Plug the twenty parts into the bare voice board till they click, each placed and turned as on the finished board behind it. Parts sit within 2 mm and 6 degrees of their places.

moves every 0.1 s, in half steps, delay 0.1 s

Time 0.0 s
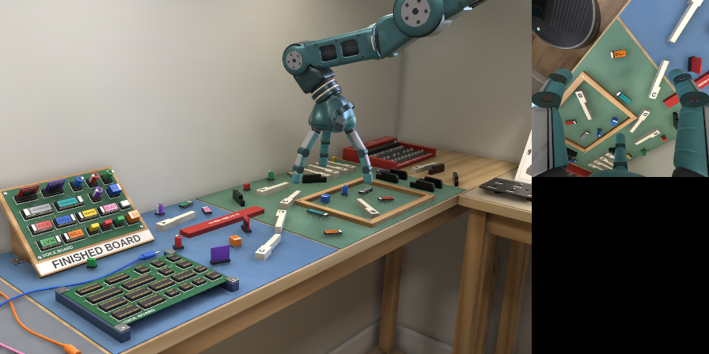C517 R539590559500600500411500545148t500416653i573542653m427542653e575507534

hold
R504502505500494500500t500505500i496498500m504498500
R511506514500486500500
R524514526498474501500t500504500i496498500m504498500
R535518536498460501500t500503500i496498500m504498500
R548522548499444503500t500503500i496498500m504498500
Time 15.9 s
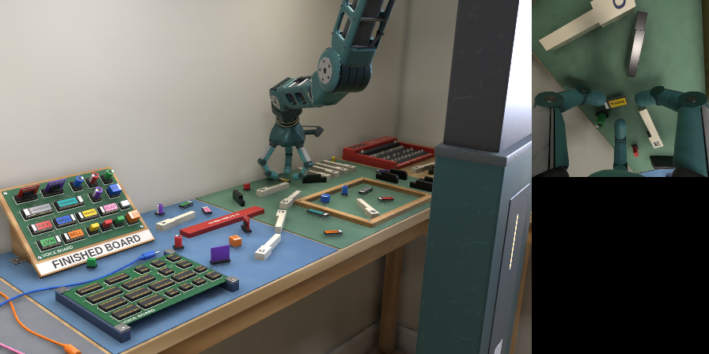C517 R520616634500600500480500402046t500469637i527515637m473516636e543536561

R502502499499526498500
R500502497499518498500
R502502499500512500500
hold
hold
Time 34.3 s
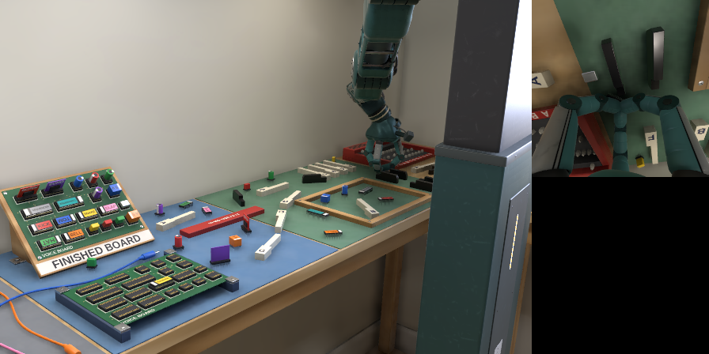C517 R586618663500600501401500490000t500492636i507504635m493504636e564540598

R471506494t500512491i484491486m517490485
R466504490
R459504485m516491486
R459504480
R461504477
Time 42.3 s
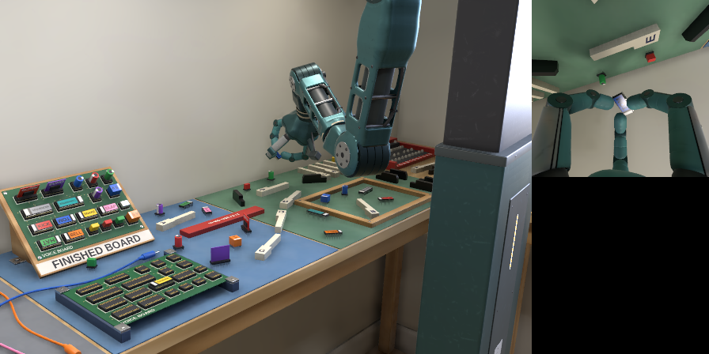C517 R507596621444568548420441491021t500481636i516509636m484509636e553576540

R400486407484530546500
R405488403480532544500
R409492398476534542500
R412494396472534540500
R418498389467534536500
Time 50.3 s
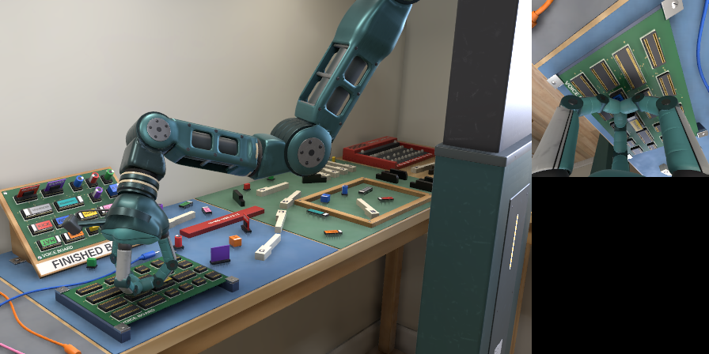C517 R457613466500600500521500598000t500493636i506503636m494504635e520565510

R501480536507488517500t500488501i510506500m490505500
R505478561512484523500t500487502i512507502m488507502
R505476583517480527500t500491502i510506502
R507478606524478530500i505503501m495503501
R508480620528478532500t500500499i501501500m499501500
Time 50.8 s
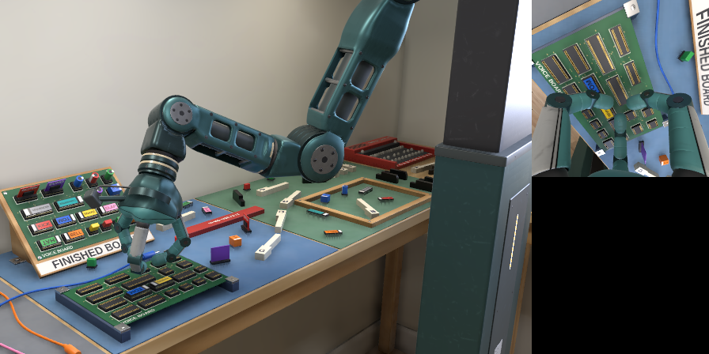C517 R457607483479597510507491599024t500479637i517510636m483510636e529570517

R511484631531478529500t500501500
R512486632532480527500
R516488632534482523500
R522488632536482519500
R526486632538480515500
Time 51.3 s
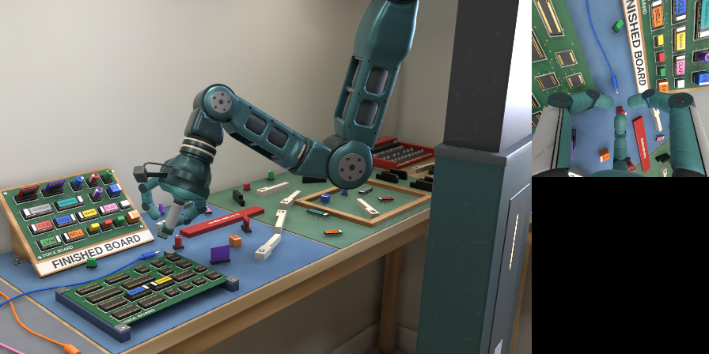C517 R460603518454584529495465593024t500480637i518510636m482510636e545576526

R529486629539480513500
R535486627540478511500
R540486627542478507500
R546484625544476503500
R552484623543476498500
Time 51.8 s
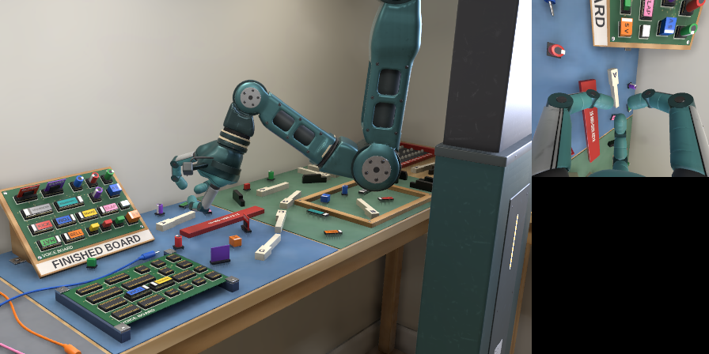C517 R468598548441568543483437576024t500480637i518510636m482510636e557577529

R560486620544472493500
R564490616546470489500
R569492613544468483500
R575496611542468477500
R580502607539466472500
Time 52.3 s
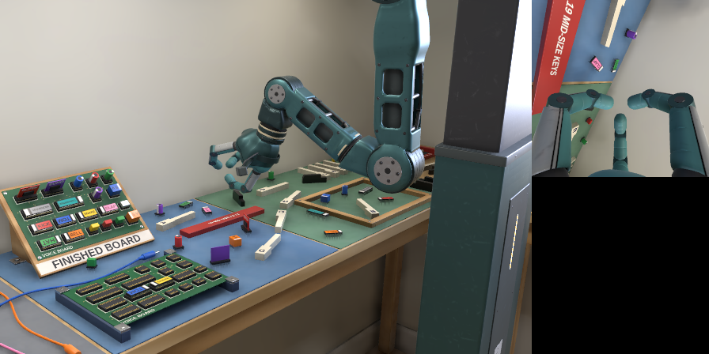C517 R486595580433556549457417536024t500480637i518510636m482510636e566576524

R585508604535466467500
R587510600533466464500
R590514598529466462500
R594516595522468459500
R598518595517470458500
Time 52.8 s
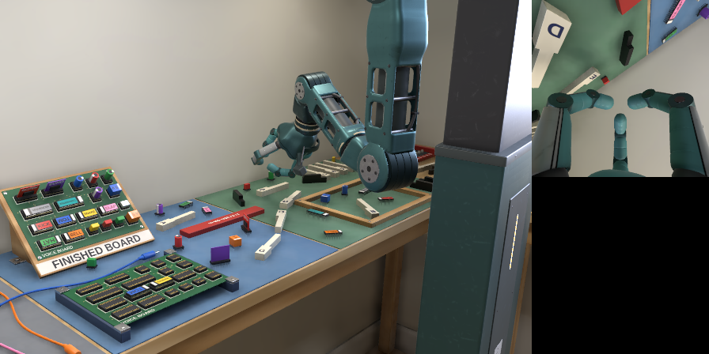C517 R509598605436564543428431496024t500480637i518510636m482510636e561577526

R602516589512472459500
R605516587510472459500
R607514583506474461500
R610512581505474462500
R612510577500476463500
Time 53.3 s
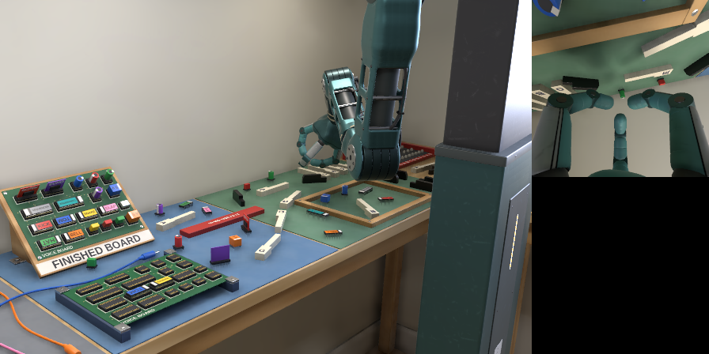C517 R534602624449579535414456474024t500480637i518510636m482510636e558576538

R614508576499476461500
R616504574497476462500
R618504570494474465500
R619504569493474466500
R621504568493474466500
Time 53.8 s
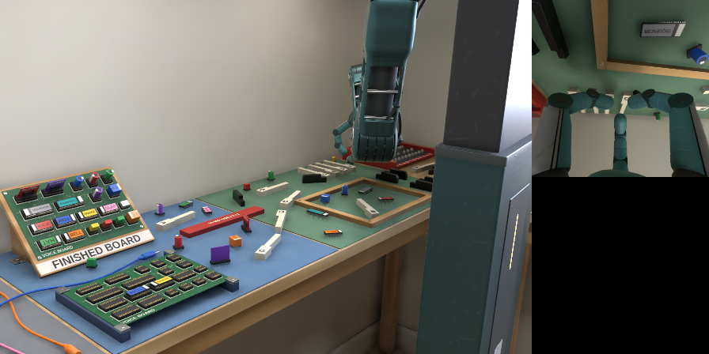C517 R567604643472594521413485453024t500480637i518510636m482510636e562570561

R620506566490472465500
R616508564487468468500
R609516562485466469500
R596522554486466473500
R568524540489474481500
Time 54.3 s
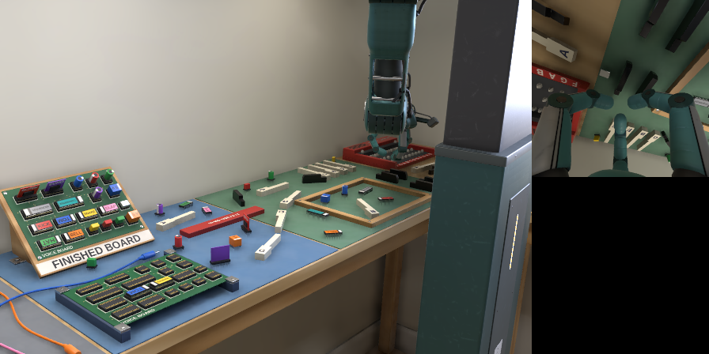C517 R597608657495600504428499431024t500480637i518510636m482510636e572559579

R540524525493484487500
R515528514498492494500
R504530505
R498522501
R500510500
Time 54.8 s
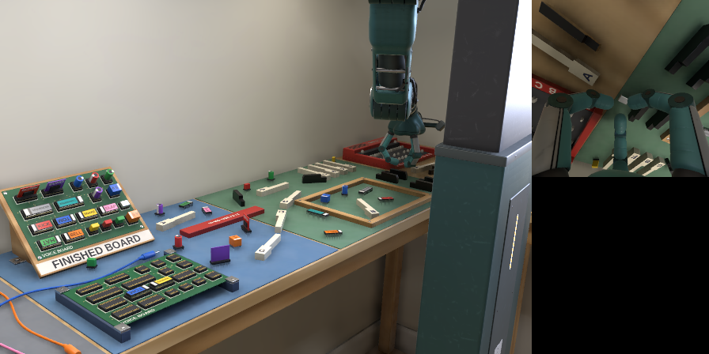C517 R602614661500600500433500425024t500480637i518510636m482510636e574555584

hold
R500500500500500500500
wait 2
R498506501500496500500
R500510503500492500500
R501516502
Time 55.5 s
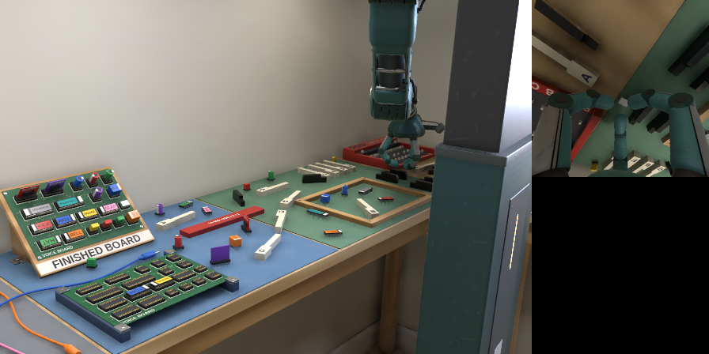C517 R602616661500600500435500424024t500480637i518510636m482510636e574555584

R502518499
R499518498
R500514500
R500508500
hold
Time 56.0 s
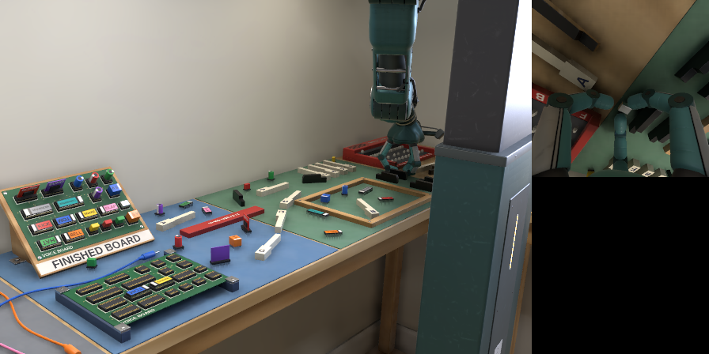C517 R602620661500600500436500423024t500480637i518510636m482510636e574555584

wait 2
R500502500t500505500i496498500m504498500
hold
Rt500505500i496498500m504498500
Rt500504500i496497500m504498500
Rt500504500i496497500m504498500
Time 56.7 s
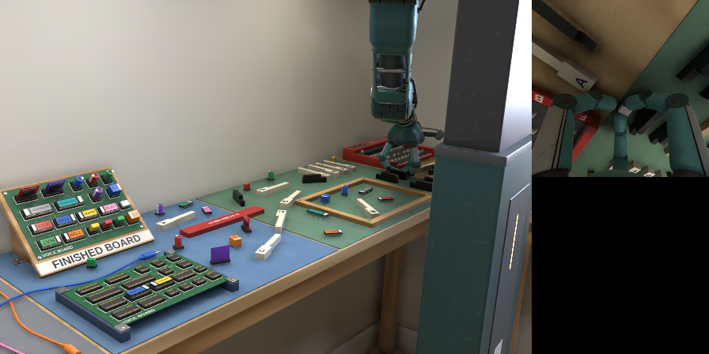C517 R602620661500600500436500423015t500486637i514508637m486508636e574555584

Rt500504500i500500499m499500500
Rt500505500i501500499
Rt500505500
Rt500505500
Rt500500498i497498498m504498498
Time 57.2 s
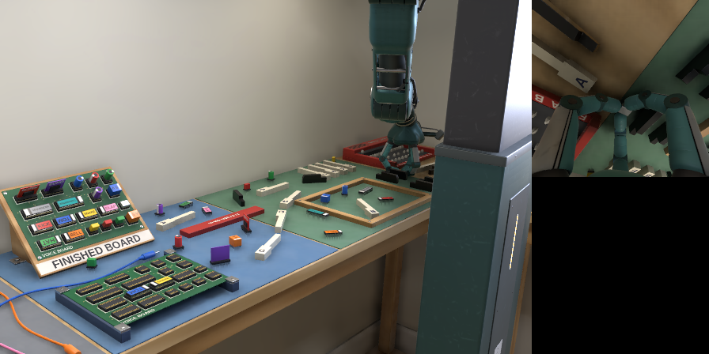C517 R602620661500600500436500423010t500493637i514508637m485508637e574555584

Rt500500498i496498498m505497497
R500496500
R500488500t500502499i496498498m504497498
R500472500
R497456500
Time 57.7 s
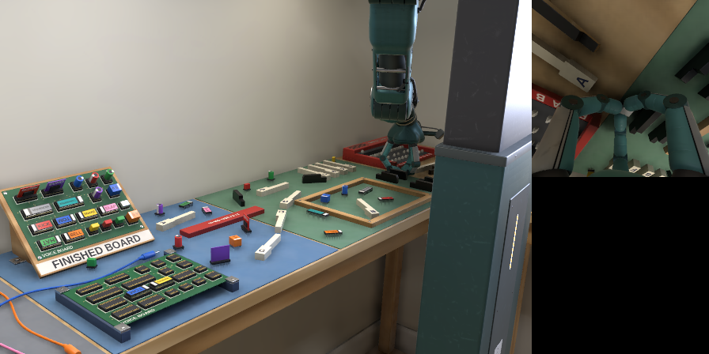C517 R602618661500600500436500423008t500494635i513507636m487508636e574555584

R489448495502504503500
R475448486506512508500
R443452469512526521500
R412458453518538532500
R392470443518544539500
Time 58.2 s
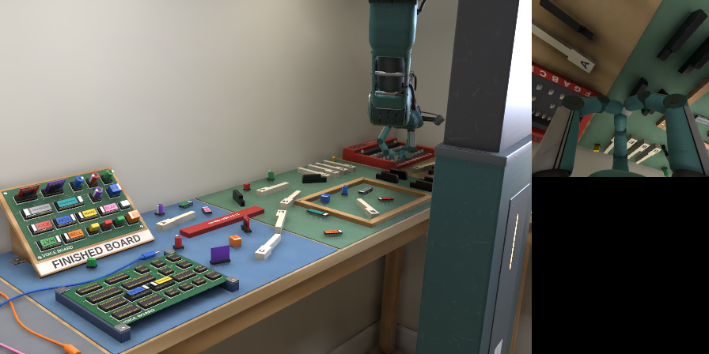C517 R594606657491599507427498432007t500494635i513507636m487508636e570562576

R383480441515544541500
R379486442512542543500
R380490444510540545500
R380490443508540546500
R380490443506540545500
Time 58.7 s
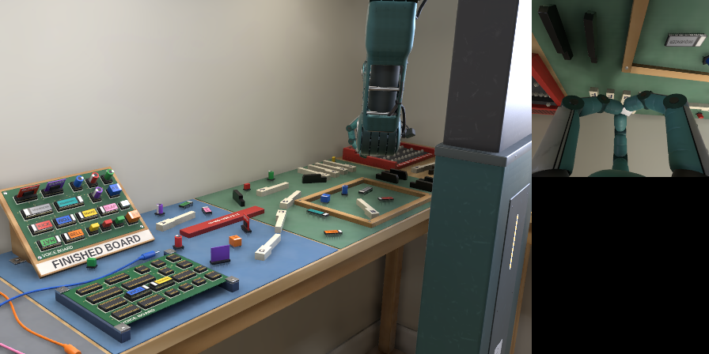C517 R564600643463588529411476461007t500494635i513507636m487507636e562572557

R381488441504540546500i495498498
R382488440501540549500
R384486438498542548500
R385486437494544549500m505498497
R389486432491546549500m505498497
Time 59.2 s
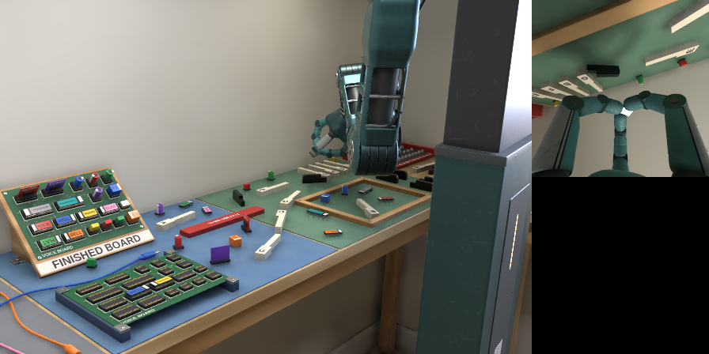C517 R533596628446569548420441493007t500494635i513507637m487508637e558576539

R392486430486548549500m505498497
R396486425481548548500m505498497
R400490419478550548500t500500501m505498497
R407494412473550544500m505498497
R412498406469550542500t500500499m505498497
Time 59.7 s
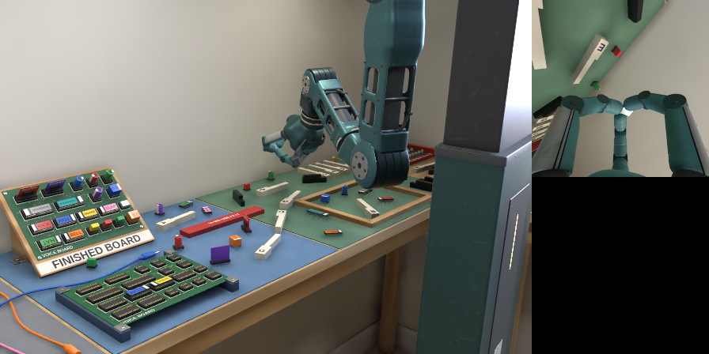C517 R507593609446553565456416532007t500494636i513507637m487508637e561577526

R417502399465548537500m505498497
R423508393463548534500m505498497
R431512387461544528500t500501500m505498497
R437514382459540525500m505498497
R445516379458536520500m505498497
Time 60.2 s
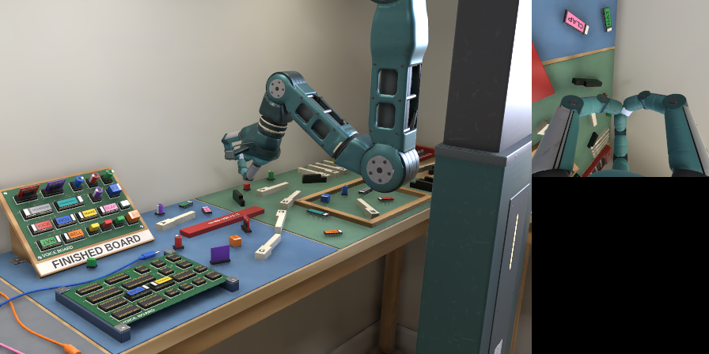C517 R489593585457558569498423564008t500494635i513507637m487508637e563577526

R451518375457534516500m505498497
R458518370457532512500m505498497
R464518368456530507500m505498497
R471518368456528504500m505498497
R477518369457528502500i495498497m505498497
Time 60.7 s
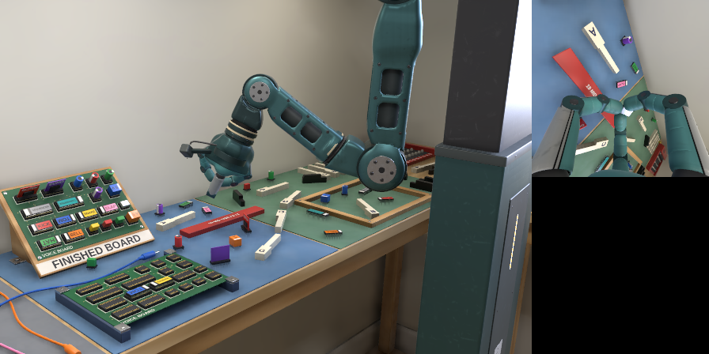C517 R478598549470579554531455584007t500494635i513507637m487508637e558577528

R483518367459526498500i495498497m505498497
R489518365459526495500i495498497m505498497
R493518364457526492500i495498497m505498497
R497520366456526490500i495498497m505498497
R501524371456528487500i495498497m505498497
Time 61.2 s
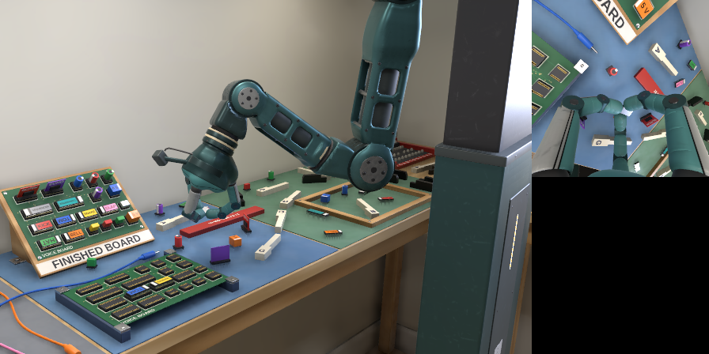C517 R476603518482593531549481585007t500494635i513507637m487508637e552576527

R504528379458530483500i495498497m505498497
R503526402467526485500i495498497m505498497
R502524432475520489500i495498497m505498497
R500522463485512493500i495498497m505498497
R499520486492506496500i495498497m505498497
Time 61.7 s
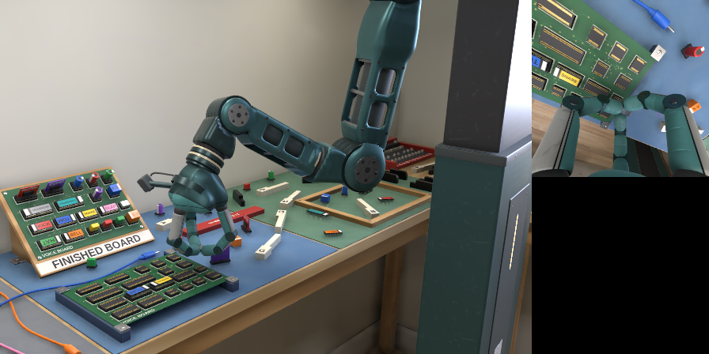C517 R477609490498600504566498575007t500494635i513507637m487508637e547576524

R499514496i495498497m505498497
Ri495498497m505498497
Ri495498497m505498497
Ri495498497m505498497
Ri495498497m505498497
Ri495498497m505498497
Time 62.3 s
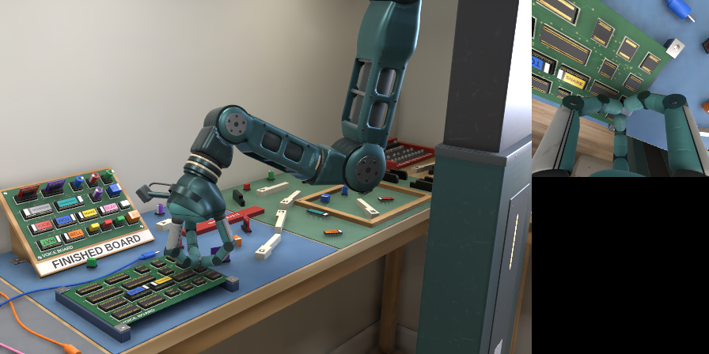C517 R477612488500600500568500573007t500494635i513507637m487508637e547576524

Ri495498497m505498497
Ri495498497m505498497
Ri495498497m505498497
Ri495498497m505498497
R500502500i495498497m505498497
R497506500i495498497m505498497
R494510499500498500500i495498497m505498497
R497510500i495498497m505498497
R503510500i495498497m505498497
R504508499i495498497m505498497
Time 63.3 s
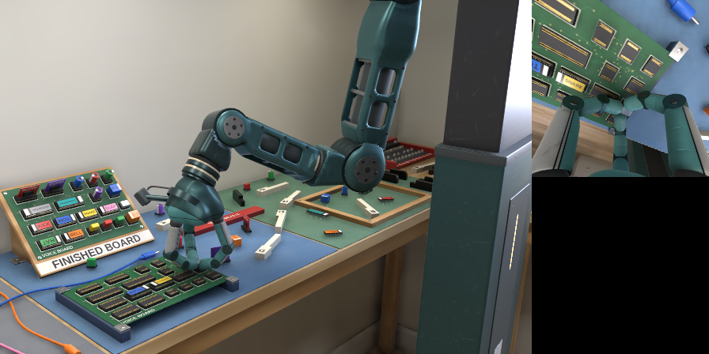C517 R476614488500600500567500574007t500494635i513507637m487508637e547576524

R502504499i495498497m505498497
Ri495498497m505498497
Ri495498497m505498497
Ri495498497m505498497
Ri495498497m505498497
Rt500499500i496499498m504499498
Rt500499500i499500499m501499499
Ri501500500m499500500
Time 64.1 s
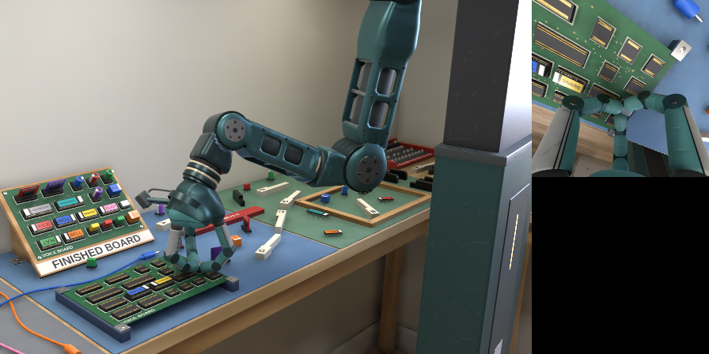C517 R477615488500600500567500574008t500494636i513507637m487508637e548576524

Rt500499500i501501500m499501500
Rt500498500i502501500m498501500
Rt500497500i502501500m497502500
Rt500493500i505503500m495503500
Rt500492500i505503500m496502500
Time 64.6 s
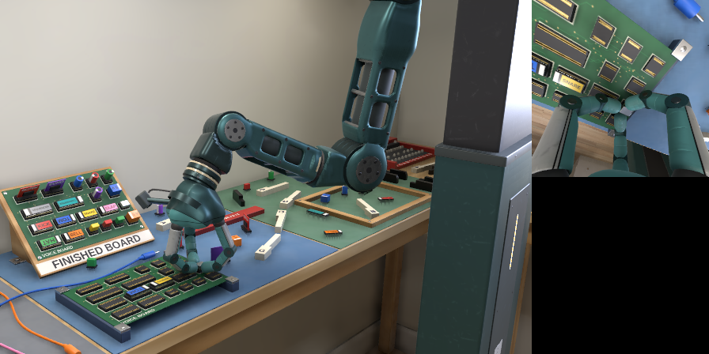C517 R477615488500600500567500574012t500491636i515508636m485509636e548576524

Ri505503500m499500500
Rt500496501i501500500m501499500
Ri497498500
R500490500m502499500
R500482500i497498500
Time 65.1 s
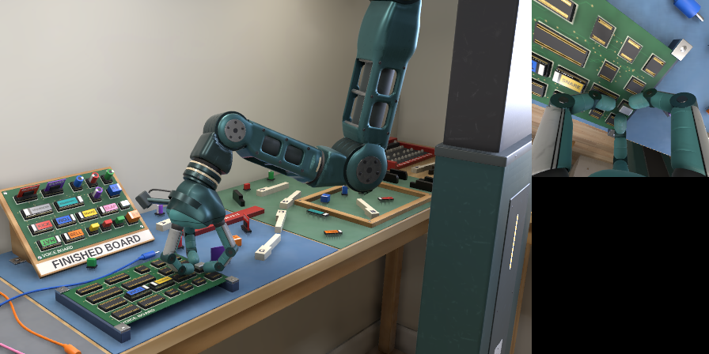C517 R477615488500600500567500574022t500483636i518510636m483510636e548576524

R500484500
hold
hold
hold
R502500503t500505500i496498500m504498500
R505502506
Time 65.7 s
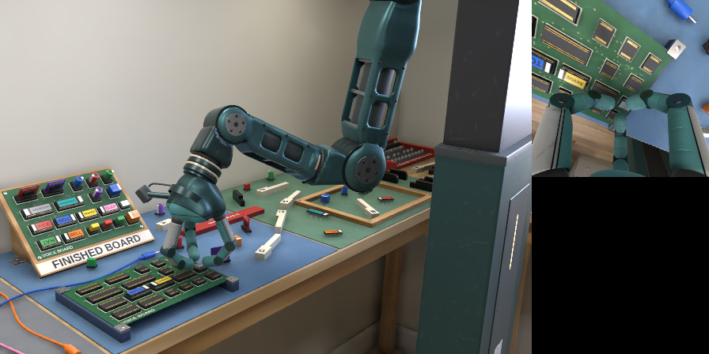C517 R477612488500600500567500574019t500482636i515509636m484509636e547576524

R507502510i496498500m504498500
R506502508t500504500i496498500m504498500
R505504504t500504500i496498500m504498500
R504506502t500504500i496498500m504498500
R503512500t500505500i496497500m504497500
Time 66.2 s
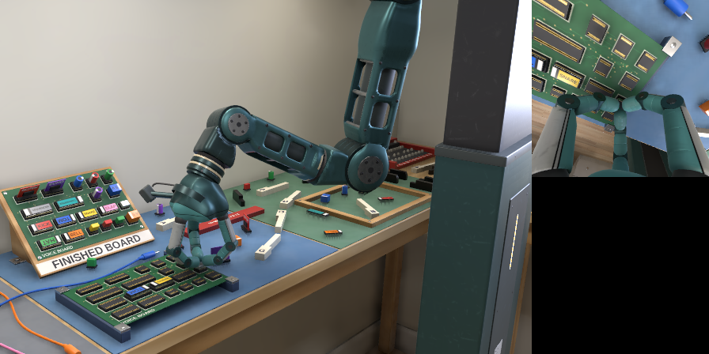C517 R478613490500600500567500574005t500490636i509505636m491505637e549576524

R504516502i496497500m504497500
R507522503t500504500i496498500m504498500
R507530503t500502499i497498498m503498498
R507530503t500506496i492495494m508495494
Rt500509493i487493490m513493490
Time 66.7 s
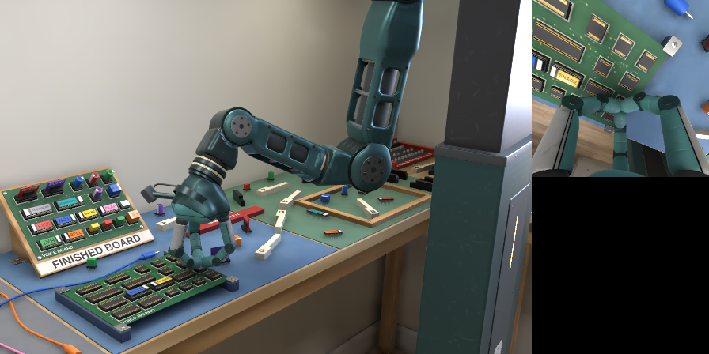C517 R478614490498600500567501574000t500493635i508504635m492504636e550576525

R504514502t500509494
R500498503
R498496501
Rm512493491
Ri488493491
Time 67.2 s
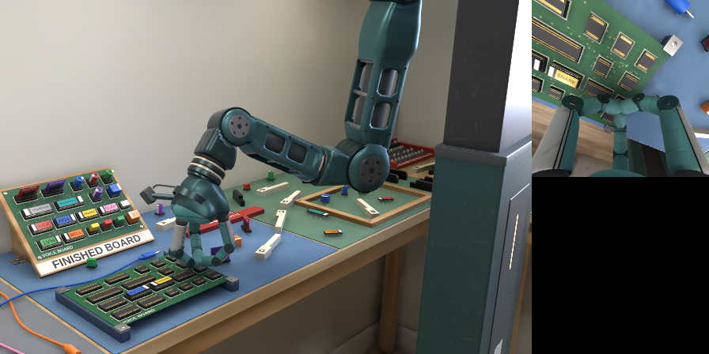C517 R478613490500600500567500574000t500494635i506504635m494504635e549576524

hold
R500498500t500508494i489493491
R497494500t500500497i496498495m504498495
R498490501t500487501i510506500m490506500
R503484508499504498500t500477502i520511501m480511501
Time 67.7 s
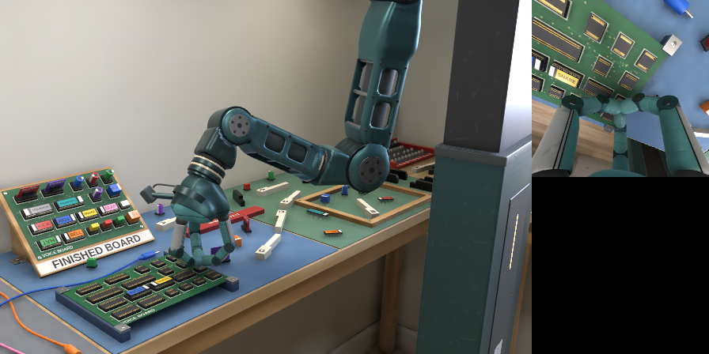C517 R478613490500600500567500574000t500492635i507504634m493504635e549576524

R510478520498508497500t500478503i519511502m481511502
R520474548496516495500i513507502
R532476575494526492500
R545480600495536489500t500499499
R556484615498542487500
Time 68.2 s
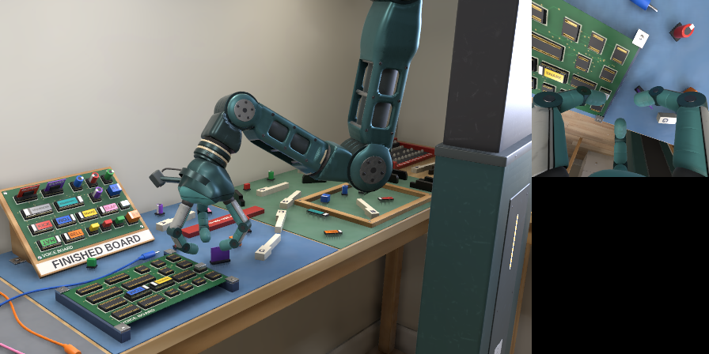C517 R483607501504600496577499564046t500468638i527515637m474515636e555577527

R562490620501544487500
R567496620501546487500
R572502616501550487500
R575502611502552489500
R579502609502554489500
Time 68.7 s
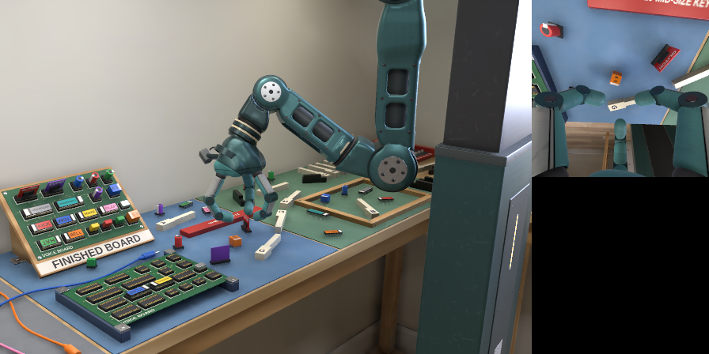C517 R500605531512599491596491527046t500468637i527516637m473515636e568576525

R581502609503558490500
R585504607504560492500
R585502604504560495500
R587502603505562496500
R591502602506562498500
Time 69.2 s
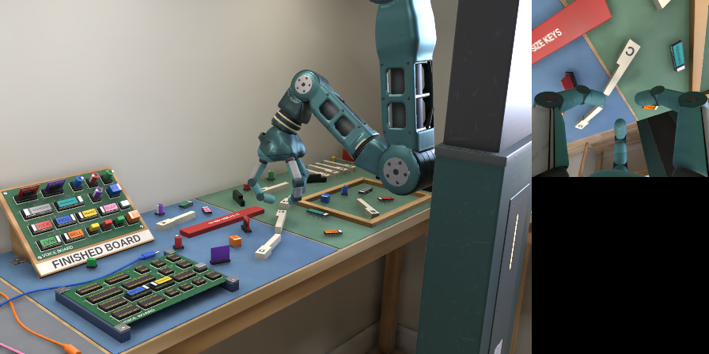C517 R521605558511598485596486476046t500468637i527516637m473515636e568575516

R593500598509560499500
R596500596510558500500
R603502591512556499500
R607504586512556499500
R612506580513556498500
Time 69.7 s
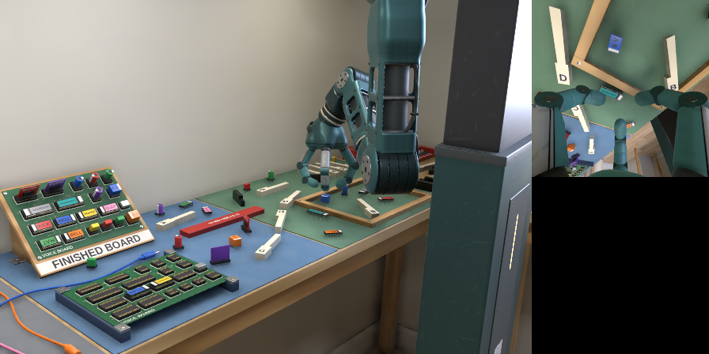C517 R546606582502599488571490430046t500468637i527516637m473515636e559576518

R616510572513556498500
R616520562515556497500
R611530551512554496500
R586532534509542496500
R558530519506530495500
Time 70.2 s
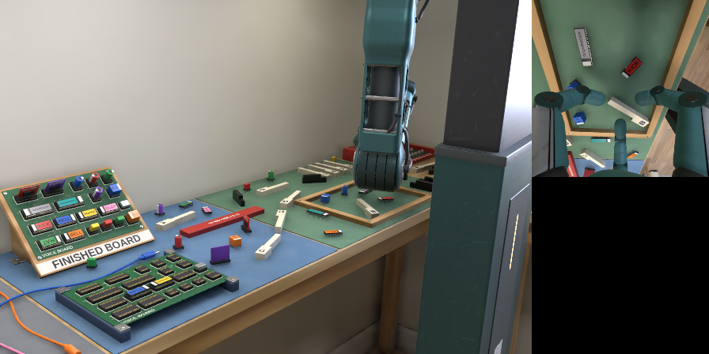C517 R574610597498600497529498404046t500468637i527516637m473515636e558577525

R530528511505518496500
R512526503
R503518500
R501508502
R500502503
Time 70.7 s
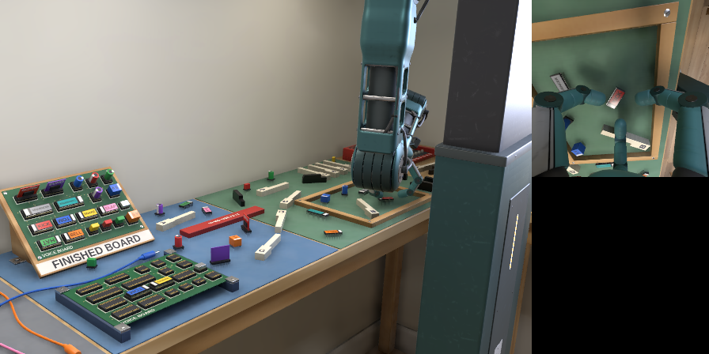C517 R580616599500600500519500402046t500468637i527516637m473515636e558577524

hold
hold
hold
R498508501t500504500i495497500m505497500
R498516504t500510500i490494500m510494500
R497518502t500511500i489494500m510494500
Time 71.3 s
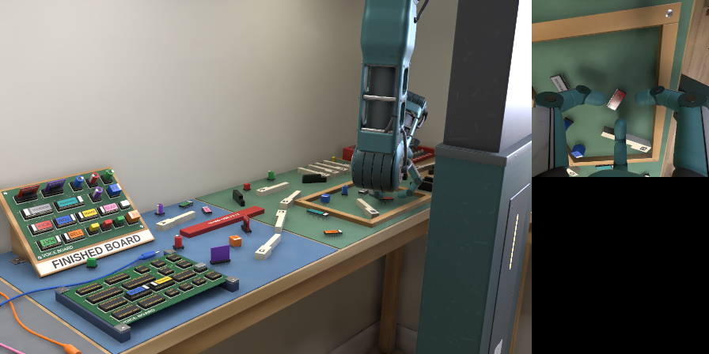C517 R579617600500600500519500402041t500471637i525514637m476514636e558577524

R498514501t500511500i493496500
R500508500i495497500m505497500
R500504500t500501500
Rt500498498i497498498m502499499
Rt500499497i496498496m502499498
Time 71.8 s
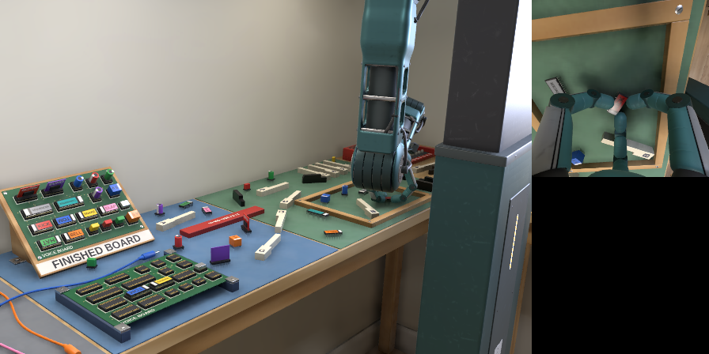C517 R579619600500600500519500402020t500481637i516509638m485509636e557577523

Ri497498497m502499498
Rt500503499i497498499m503498499
Rt500503500
hold
hold
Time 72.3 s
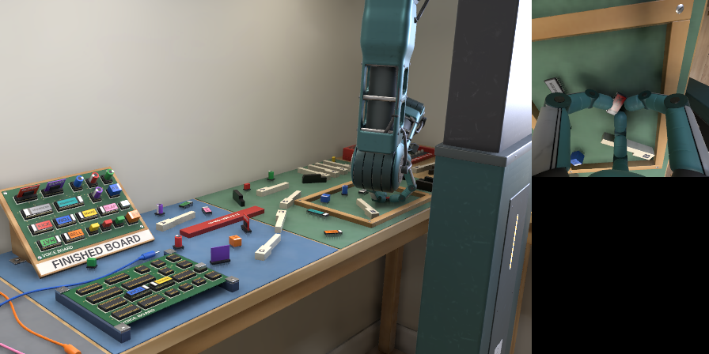C517 R579620600500600500519500402018t500479636i513508636m487508635e557577523

hold
R500496500
R500490500
R500478500500498500500
R497468502500496497500
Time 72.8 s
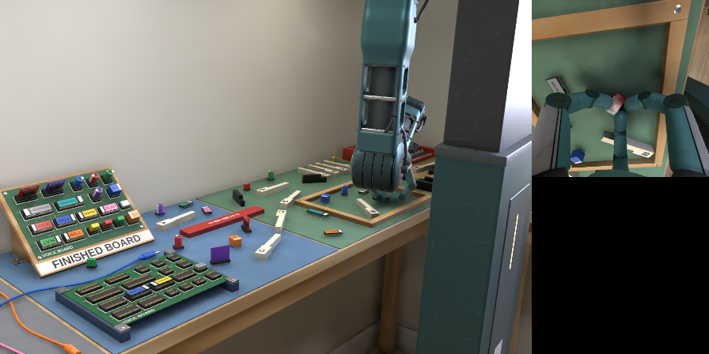C517 R579618600500600500519500402017t500479636i513507636m487507635e558577524

R480462507496484488500i499498499m500499500
R461462511495468476500i499498499m500498500
R436464514494448465500i499498499m500498500
R416466514494436457500i499498499m500498499
R405468505496428454500i499498499m500498499
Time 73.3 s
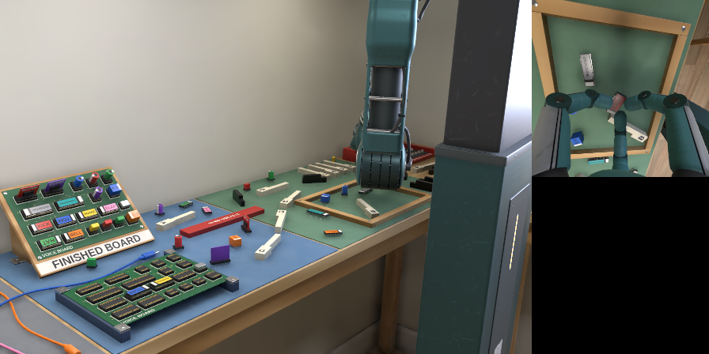C517 R568608603524597500549488414017t500479637i513507636m487507636e559577527

R401470493498426452500t500503498i500498500m500498500
R404474480499424454500i500498500m500498500
R406476472501424457500i500498500m500498500
R414480463501424457500i500498499m500498499
R421480459503422456500i500498499m500498499
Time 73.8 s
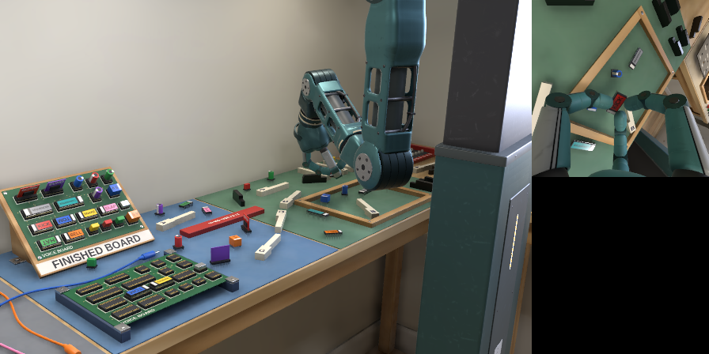C517 R545601598553580528582459460017t500479636i513507636m487507636e561577526

R427480457504420458500i500498499m500498499
R431482459506420456500i500498499m499498499
R435482458508420457500i500498499m499498499
R438482459510420456500i500498500m500498500
R439482460511420457500i500498500m500498500
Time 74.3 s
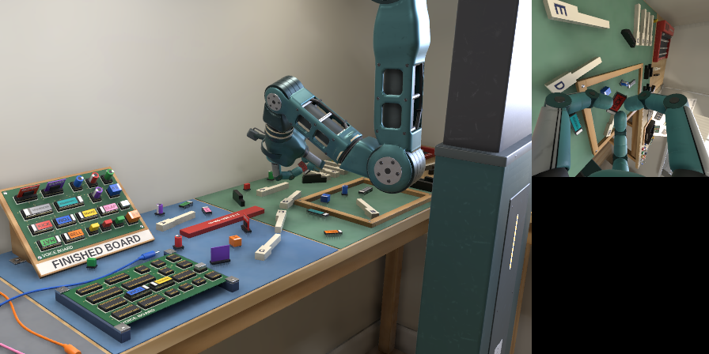C517 R527595589545555570568428513017t500479636i513507636m487507635e568576524

R439484460513420456500t500504498i500498499m500498500
R436484460514420458500i500498499m500498500
R435484458517422458500i500498499m500498499
R431486456517422458500i500498499m500498499
R430488452520422459500i500498499m500498499
